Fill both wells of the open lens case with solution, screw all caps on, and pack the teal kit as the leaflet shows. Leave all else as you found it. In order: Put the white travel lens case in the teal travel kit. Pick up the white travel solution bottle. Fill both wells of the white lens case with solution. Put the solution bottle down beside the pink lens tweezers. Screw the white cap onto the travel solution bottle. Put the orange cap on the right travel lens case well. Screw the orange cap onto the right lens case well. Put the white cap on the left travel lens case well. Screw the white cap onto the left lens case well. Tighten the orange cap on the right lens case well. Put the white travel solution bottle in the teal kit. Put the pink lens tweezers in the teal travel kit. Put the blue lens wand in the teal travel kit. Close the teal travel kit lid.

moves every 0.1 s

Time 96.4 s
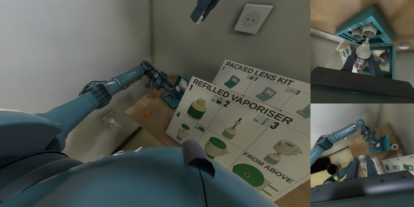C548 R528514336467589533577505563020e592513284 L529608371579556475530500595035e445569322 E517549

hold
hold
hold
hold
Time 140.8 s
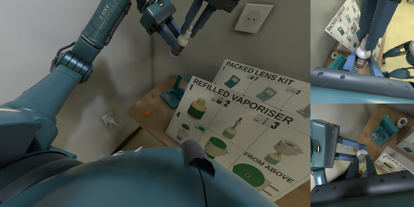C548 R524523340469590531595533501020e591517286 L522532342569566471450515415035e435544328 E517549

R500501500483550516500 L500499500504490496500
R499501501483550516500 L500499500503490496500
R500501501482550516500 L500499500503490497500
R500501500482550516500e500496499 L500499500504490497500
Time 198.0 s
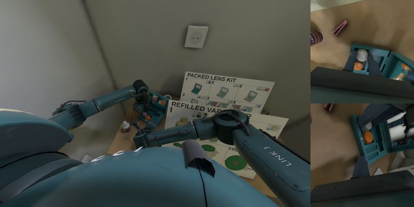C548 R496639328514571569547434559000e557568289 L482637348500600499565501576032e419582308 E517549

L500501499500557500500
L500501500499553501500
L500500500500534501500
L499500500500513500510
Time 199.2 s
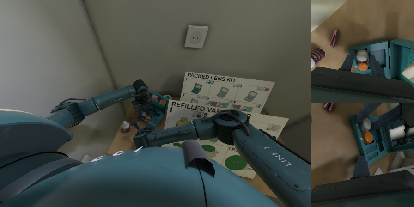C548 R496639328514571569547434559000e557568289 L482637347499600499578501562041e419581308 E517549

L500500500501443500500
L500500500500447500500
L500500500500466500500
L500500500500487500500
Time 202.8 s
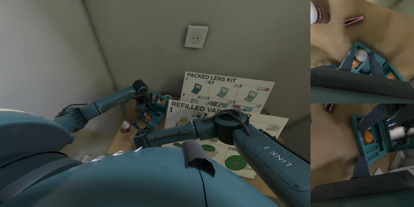C548 R496639328514571569547434559000e557568289 L482637348500600499518501598041e421585305 E517549

hold
L500500500
hold
L500500500500504500500
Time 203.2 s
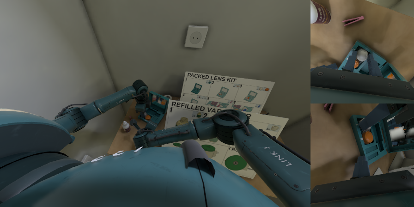C548 R496639328514571569547434559000e557568289 L482637347500600499517501598031e421585305 E517549

L500500500500521500500
L500500500500539500500
L500501500500548501500
L500501500500550501500
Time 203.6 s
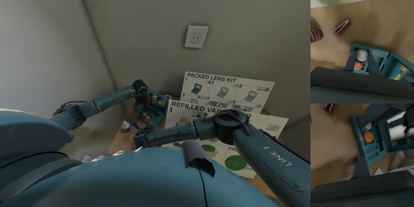C548 R496639328514571569547434559000e557568289 L482637348500600499560501580031e419582308 E517549

L500501499500550500500
L500501499499547500500
L499501499499531501500
hold
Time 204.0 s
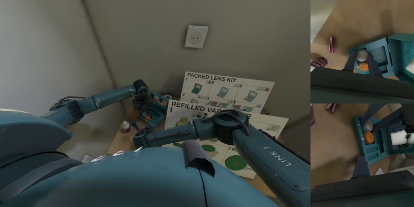C548 R495639327513572569547435560000e556569289 L483637348500600500595500532032e418579310 E517549

hold
hold
hold
hold
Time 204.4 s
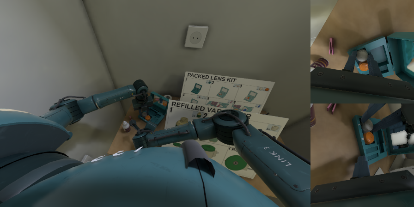C548 R495639327513572568547435560000e556569289 L483637348500600500595500530031e418578310 E517549

hold
hold
hold
L498501497499497501500
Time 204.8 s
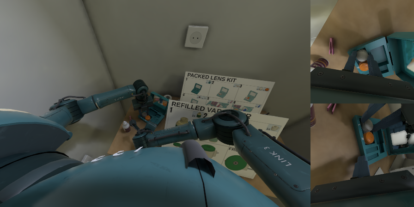C548 R495639327513572568547435560000e556569289 L483637348500600500595500530031e418578310 E517549

L497501497499491501500
L497501497499488501500
L498501497500487500500
L498501498500486500500
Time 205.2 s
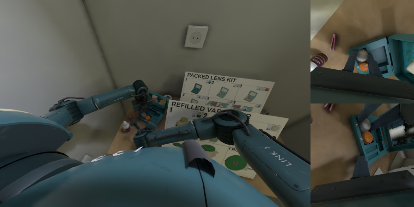C548 R496639327514571569547434559000e557568289 L482637347500600499590501544031e418579309 E517549

L498501498500487500510
L499501499500492500508
L500500500
L500499501500499500500
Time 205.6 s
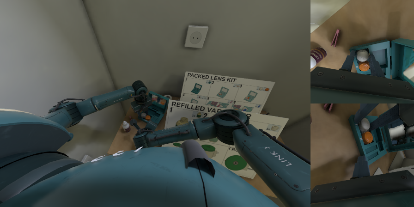C548 R496639328514571569547434559000e557568289 L481637346499600499584501555039e417580308 E517549

hold
hold
hold
L502494499500494500504
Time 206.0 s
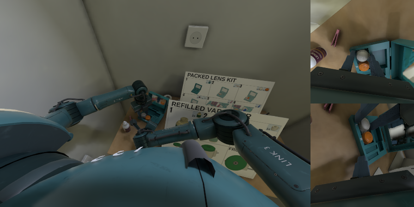C548 R496639328514571569547434559000e557568289 L481637347499600499583501555039e417580308 E517549

L504489497500489500500
L510490493500485500500
L515495490500482500500
L517501489500482500500
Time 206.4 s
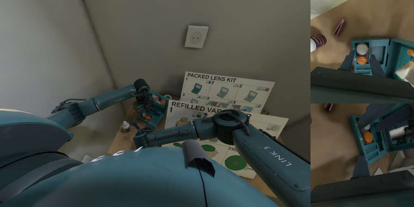C548 R496639328514571569547434559000e557568289 L484634345499600499573501569043e420581308 E517549

L514505490500484500500
L509508493500488500500
L504508497500492500500
L501506499
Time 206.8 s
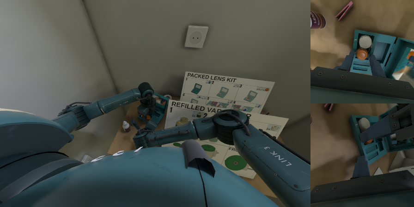C548 R496639328514571569547434559000e557568289 L489636341499600499556501583043e423585307 E517549

hold
hold
L499500500500500500479
hold
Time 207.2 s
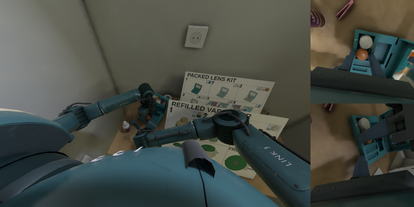C548 R496639328514571569547434559000e557568289 L489637341499600499555501584038e423585307 E517549

hold
hold
L500500500500503500500
L500500500500516500500
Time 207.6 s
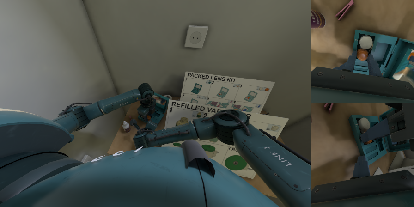C548 R496639328514571569547434559000e557568289 L489637341499600499556501583031e423585307 E517549

L500500500500530500500
L499500500499538500500
L498501499499537500500
L497501498499525501500
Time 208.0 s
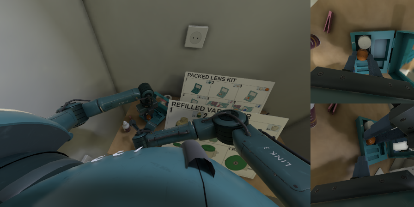C548 R495639327512572568547435560000e556569289 L490637341501600499587499549032e422582309 E517549

hold
hold
hold
hold
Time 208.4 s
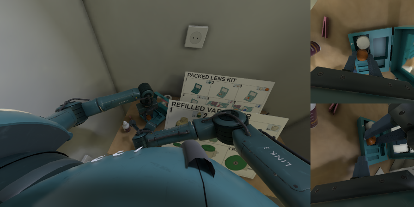C548 R495639326512572568547435560000e556569289 L490637342501600500591499542031e422581309 E517549

hold
hold
hold
hold
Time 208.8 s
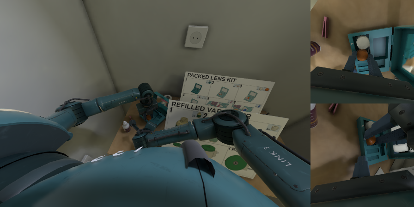C548 R495639326512572568547435560000e556569289 L490637342501600500591499542031e421581309 E517549

hold
hold
hold
hold
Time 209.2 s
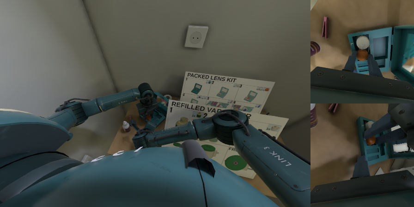C548 R495639327512572568547435560000e556569289 L490637342501600500591499542031e421581309 E517549

hold
hold
hold
hold
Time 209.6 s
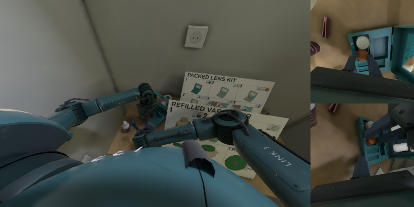C548 R495639327512572568547435560000e556569289 L490637342501600500591499542031e421581309 E517549

hold
hold
L497501498499491502500
L497501498499480502500
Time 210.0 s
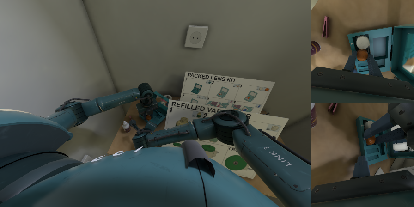C548 R495639327513572568547435560000e556569289 L490637341501600500589500547031e422581309 E517549

L498501498499474501500
L500501499500474500510
L500501500500483500508
L500501500500493500500
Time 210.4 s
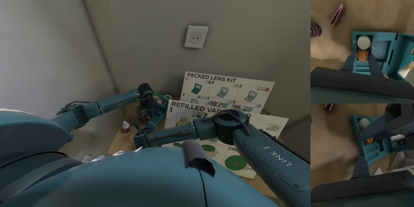C548 R496639328514571569547434559000e557568289 L489637341500600499569501573039e422584308 E517549

hold
hold
hold
hold
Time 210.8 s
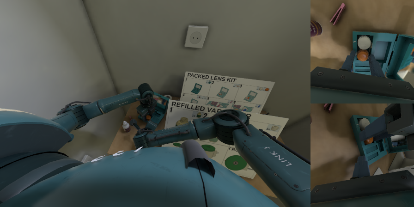C548 R496639328514571569547434559000e557568289 L489637341500600499568501574039e422584308 E517549

hold
hold
hold
hold
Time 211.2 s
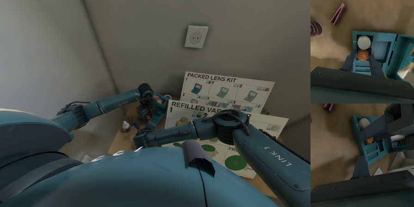C548 R496639328514571569547434559000e557568289 L489637341500600499568501573039e422584308 E517549

hold
hold
hold
hold
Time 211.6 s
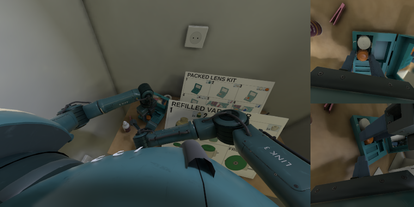C548 R496639328514571569547434559000e557568289 L489637341500600499568501573039e422584308 E517549

hold
hold
hold
hold
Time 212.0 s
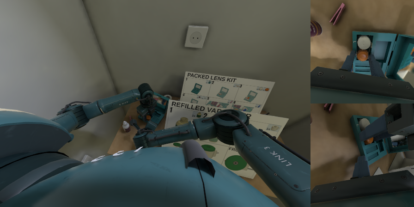C548 R496639328514571569547434559000e557568289 L489637341500600499568501573039e422584308 E517549

hold
hold
hold
hold
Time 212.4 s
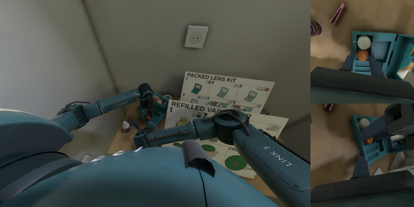C548 R496639328514571569547434559000e557568289 L489637341500600499568501573039e422584308 E517549

hold
hold
R496494493 L500491500
R492487487500500500528 L500483500500501500521
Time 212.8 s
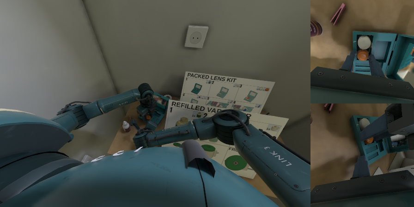C548 R495639326514571569547434559000e556568289 L489636341500600499568501573039e422583308 E517549

R492479488499498502500 L500483500500504500500
R496473492498497504500 L500487499499509500500
R498464490498496507500 L500487500499514500500
R496456485498495509500 L500484500500518500500
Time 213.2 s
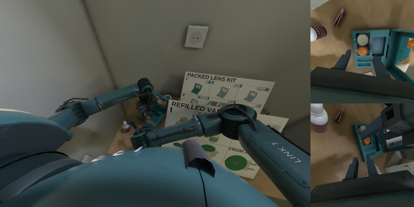C548 R493627322507573568548438562027e560563291 L489629341500600499576501565060e422581310 E517549

R496451483497495509500 L499482500500519500500
R498449485497497508500 L500482500500519500500
R500448489498498508500 L500483500500519501500
R503448493499499508500 L500483500500519501500
